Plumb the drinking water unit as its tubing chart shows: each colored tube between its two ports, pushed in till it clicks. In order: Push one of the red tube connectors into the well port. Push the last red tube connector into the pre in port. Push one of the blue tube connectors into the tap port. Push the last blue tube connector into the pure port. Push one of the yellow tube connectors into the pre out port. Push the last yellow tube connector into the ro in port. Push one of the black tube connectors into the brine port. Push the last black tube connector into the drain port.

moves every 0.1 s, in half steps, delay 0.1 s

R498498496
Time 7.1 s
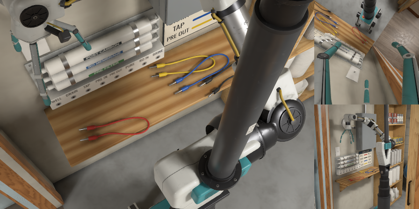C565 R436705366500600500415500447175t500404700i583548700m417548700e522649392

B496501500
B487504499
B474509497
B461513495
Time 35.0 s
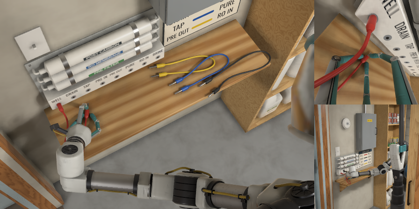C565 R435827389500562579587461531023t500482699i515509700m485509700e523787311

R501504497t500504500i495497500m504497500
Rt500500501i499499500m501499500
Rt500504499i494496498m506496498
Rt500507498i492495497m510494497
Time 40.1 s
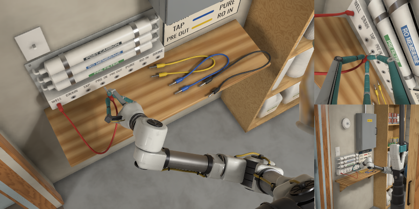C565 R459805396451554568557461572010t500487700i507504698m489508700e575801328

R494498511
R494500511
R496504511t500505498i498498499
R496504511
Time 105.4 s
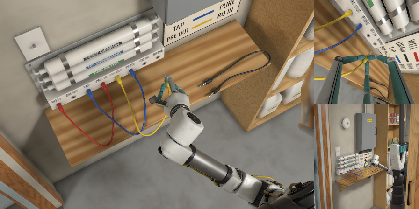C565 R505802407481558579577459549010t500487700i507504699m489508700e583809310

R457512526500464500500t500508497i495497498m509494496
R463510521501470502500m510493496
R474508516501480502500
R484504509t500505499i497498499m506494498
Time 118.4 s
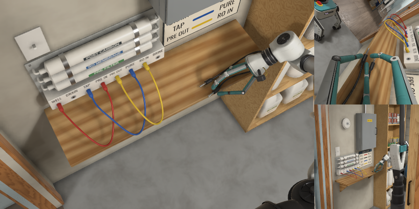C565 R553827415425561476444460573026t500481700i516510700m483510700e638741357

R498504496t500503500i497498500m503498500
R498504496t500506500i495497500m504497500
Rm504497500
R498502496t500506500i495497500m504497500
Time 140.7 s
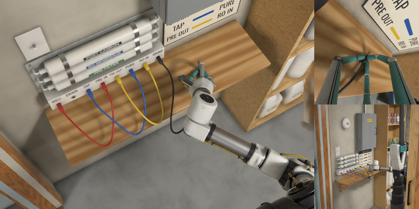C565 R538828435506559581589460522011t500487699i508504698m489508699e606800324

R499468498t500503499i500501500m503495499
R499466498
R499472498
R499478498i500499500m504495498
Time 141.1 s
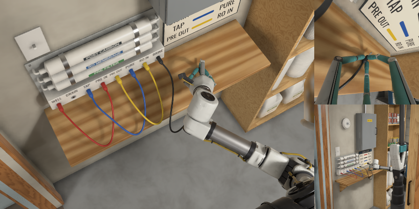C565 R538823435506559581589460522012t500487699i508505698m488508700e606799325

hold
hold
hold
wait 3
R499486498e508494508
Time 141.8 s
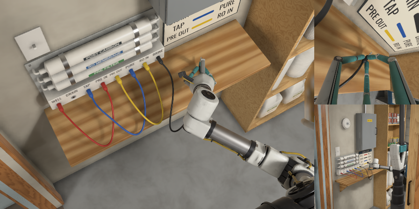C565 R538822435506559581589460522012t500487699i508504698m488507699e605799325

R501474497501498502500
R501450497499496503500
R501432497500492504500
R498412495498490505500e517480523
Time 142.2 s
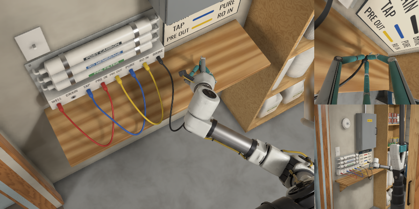C565 R538819435505559581589460523012t500487699i508504698m488507699e606798327

R490406491499488507500e515480528
R476412485499488507500e503484527
R457430473497488508500e487492521
R436452460497488508500e473502512
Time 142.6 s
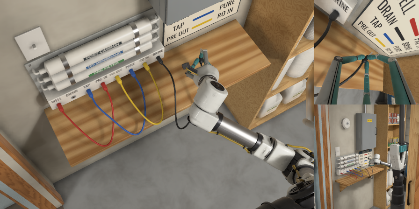C565 R537805434498559580589464529012t500487699i508504698m488507699e608796330

R419472451497488508500e460510504
R406486445499486507500e453514497
R401492443499486507500e447516495
R397494441499486507500e446516491
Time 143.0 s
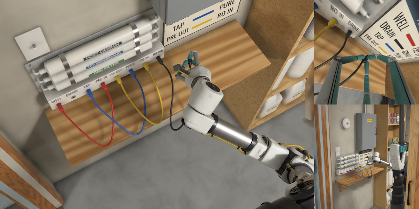C565 R525799427490561579588468535012t500487699i508504698m488507699e602797332

R399496440497488508500i500501500m504494498e444516492
R399496440497488508500e443514490
R399496440497486508500e443512490
R397496441498486510500e444512488
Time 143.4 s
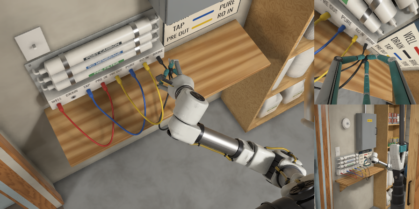C565 R508799418482561577586472542012t500487699i508505698m488507699e592799330

R397498441500486509500e444510488
R399498440500486509500e444508488
R399498440499486507500e442506488
R397496441497486508500e442504487
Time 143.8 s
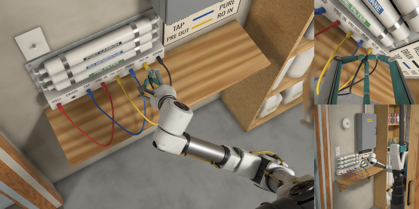C565 R491799408474561575584477549012t500487699i508505698m488507699e583801328

R397496441497486508500e440502487
R397498441497486508500e442502487
R399498440498486510500e443502486
R399496440498488510500e443500486
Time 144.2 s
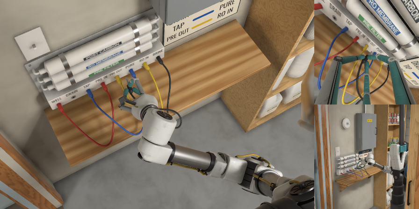C565 R473799399465560572581481555012t500487699i508505698m488507699e573802326

R399496440498488510500e443498484
R399498440499486507500e443496484
R401504443499486507500e446496482
R404512446499486507500e453496483
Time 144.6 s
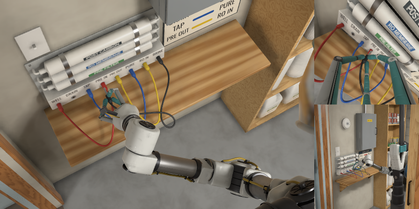C565 R457799389458560568578485561012t500487699i508505698m488508699e563802323

R413522451497488508500t500504499i500499500m504494498e462496484
R428528460499490507500i499499500m504495498
R444530472499492507500t500504499i498499500m505496498
R461526482
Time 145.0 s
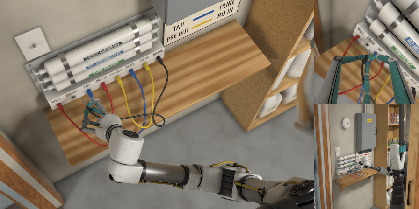C565 R442802381451558565574489566012t500487699i508505698m488508699e556801320

R476516491499496503500
R489508496
hold
hold
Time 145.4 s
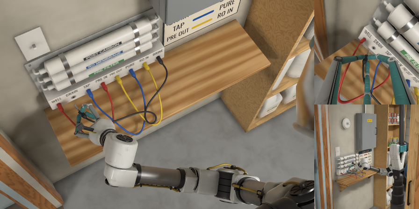C565 R437805379448558563572490568012t500487699i508505698m489509699e554801319

hold
R499498498
hold
hold
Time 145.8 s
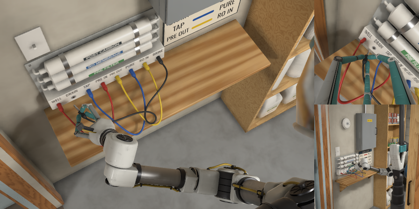C565 R436805379448558563572491568012t500487699i508505698m489509699e555801319

hold
hold
hold
hold
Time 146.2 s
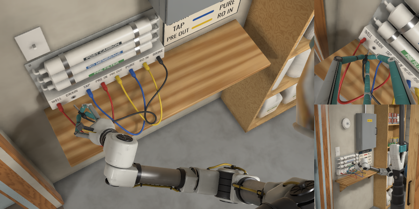C565 R436806379448558563572491568012t500487699i508505698m490510699e555801319

hold
hold
hold
hold
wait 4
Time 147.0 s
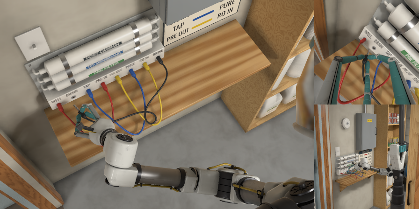C565 R436805379448558563572491568012t500487699i508505698m490510699e555801319

hold
R497498499
R497498503
R495496509
R494496511
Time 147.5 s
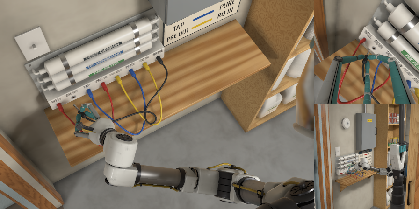C565 R436806380448558563572491568012t500487699i508505698m490510699e554801319

R494496511
R494498511
R494498511
R494498511
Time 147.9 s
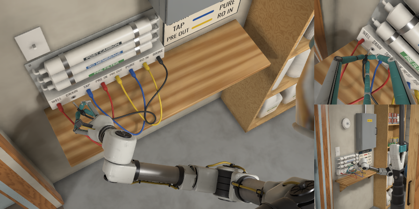C565 R435805382448558563572491568012t500487699i508505698m490510699e554801320

R494496511
R494496511
R495496513e498492514
R497498512e500494515
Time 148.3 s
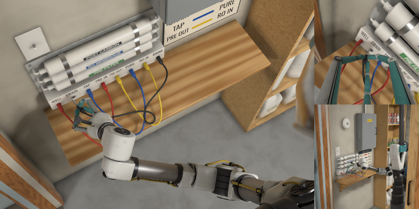C565 R435805385448558563572491568012t500487699i508505698m490510699e553800321

R499500512
R500502511502502499500
R498502510503506501500
R493500505503512501500
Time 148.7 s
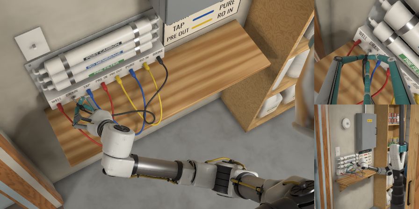C565 R434806387448558563573490568012t500487699i508505698m490510699e553799323

R487500501503516503500
R484500498505520502500
R480502500505522502500t500505499i498499499m505494498
R481500502505520502500t500506498i497498498m506493497
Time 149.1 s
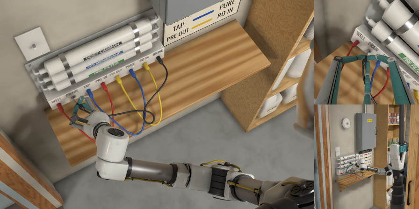C565 R433806388454556569578490561011t500487699i507504698m489510699e549799320

R482500504505516502500m507492497
R486498504503512503500
Ri499499500m504494498
Rt500502500i498499500
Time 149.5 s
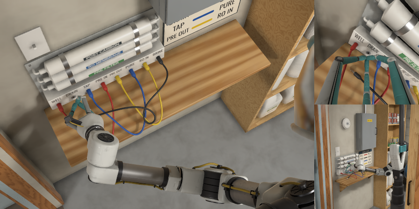C565 R431806389459554574584490554001t500492697i505502696m494504697e544798318

Rt500496502i504503503m497502502
Rt500497502i502502502m498501502
Rt500502499i496498499m504497499
Rt500501500i499499500m500499500
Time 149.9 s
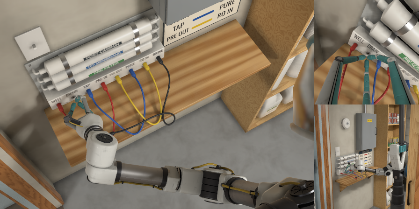C565 R431806389460554574584490553006t500489699i507504699m492505699e543798317

Rt500505499i495497498m505497498
Rt500498502i503502502m497502502
hold
Rt500498501
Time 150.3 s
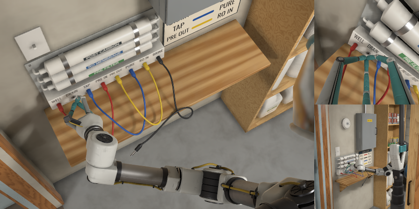C565 R431806389460554574584490553003t500491699i506503699m493503699e543798317

Rm499501500
Ri501501500
hold
hold
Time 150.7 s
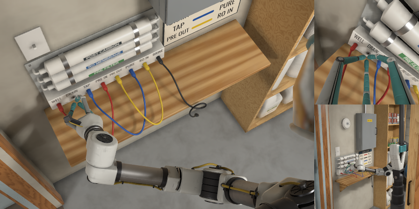C565 R431806389460554574584490553007t500490700i508505700m491505699e543798317

hold
hold
hold
hold
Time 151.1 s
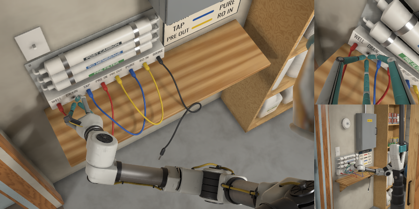C565 R431806389460554574584490553007t500490700i509505700m491505699e543798317

hold
hold
hold
hold
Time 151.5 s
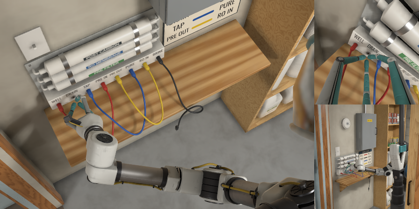C565 R431806389460554574584490553007t500490700i509505700m491505699e543798317

hold
hold
hold
hold
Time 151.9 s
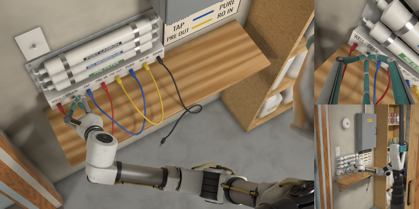C565 R431806389460554574584490553007t500490700i509505700m491505699e543798317

hold
hold
hold
hold
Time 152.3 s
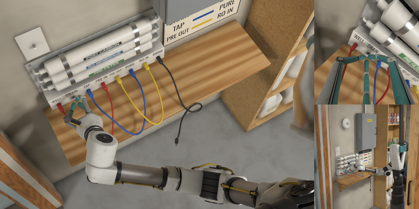C565 R431806389460554574584490553007t500490700i509505700m491505699e543798317

hold
hold
hold
hold
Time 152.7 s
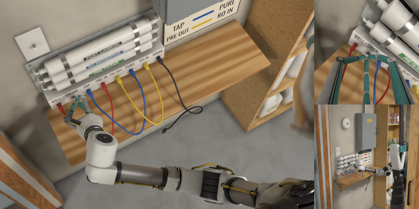C565 R431806389460554574584490553007t500490700i509505700m491505699e543798317

hold
hold
hold
hold
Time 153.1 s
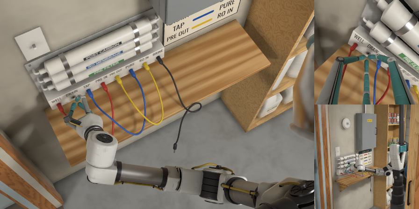C565 R431806389460554574584490553007t500490700i509505700m491505699e543798317

hold
hold
hold
hold
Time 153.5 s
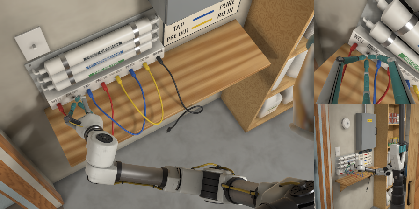C565 R431806389460554574584490553007t500490700i509505700m491505699e543798317

hold
hold
hold
hold
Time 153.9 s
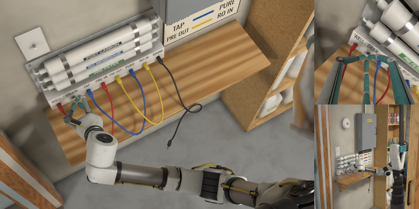C565 R431806389460554574584490553007t500490700i509505700m491505699e543798317

hold
hold
hold
hold
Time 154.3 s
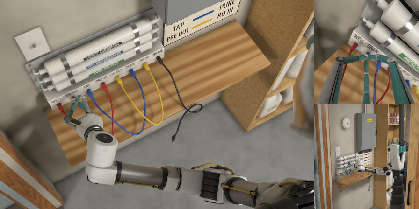C565 R431806389460554574584490553007t500490700i509505700m491505699e543798317

hold
hold
hold
hold
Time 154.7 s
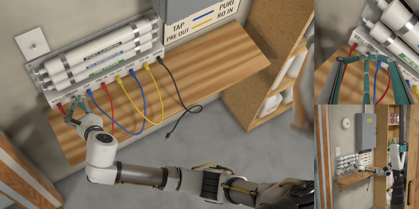C565 R431806389460554574584490553007t500490700i509505700m491505699e543798317

hold
hold
hold
hold
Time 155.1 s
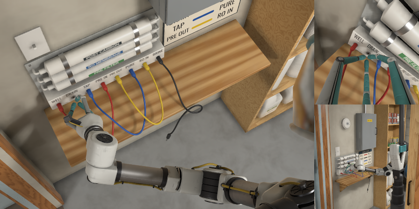C565 R431806389460554574584490553007t500490700i509505700m491505699e543798317

hold
hold
hold
hold
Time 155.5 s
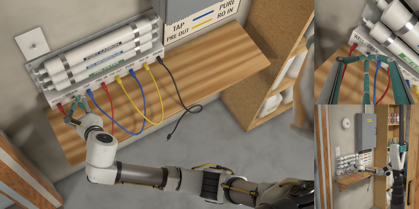C565 R431806389460554574584490553007t500490700i509505700m491505699e543798317

hold
hold
hold
R505492487t500499500m499501500
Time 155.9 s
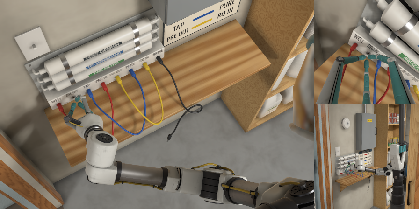C565 R431806389460554574584490553007t500490700i509505700m491505699e543798317

R511486475t500494500i505503500m495503500
R525476452t500491500i508505500m492505500
R536466434i507504500e519518474
R543460420e523522468
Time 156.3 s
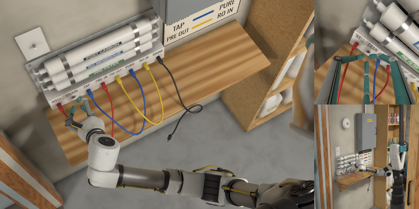C565 R433804385460554574584490553021t500483700i515508700m486508699e544799316

R544456417e520520467
R536464429e513516470
R527472448e508510479
R515484469
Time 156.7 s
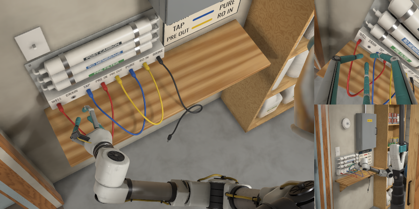C565 R440798373459554574584490553026t500481700i517510700m483510699e548802311

hold
hold
R500498496
hold
hold
